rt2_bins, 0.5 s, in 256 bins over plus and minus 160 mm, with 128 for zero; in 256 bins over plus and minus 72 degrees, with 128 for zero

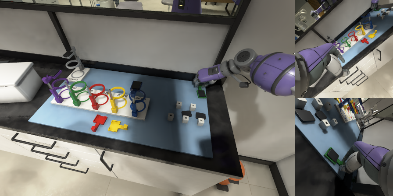R 521 -390 28, 36 -11 -93, 29 96 0, 4, tips 15 33 125, 16 60 126, 6 44 74, -10 40 66. L 350 371 204, 0 0 -100, -83 55 0, 17, tips 15 -25 124, 15 -70 125, 6 -44 74, -10 -40 66. Base. Head -14 49. Camera 103 -18 497, 64 -15 -75, -23 -97 0

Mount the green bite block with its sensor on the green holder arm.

0 128 128 137 128 128 128 255 129 139 124 130 117 124 128 128 124 128 128 123 128 128 128 128 128 128 210 128 128 128 128 128 128 128 128 128 128 128 128 128 128 128 128 128
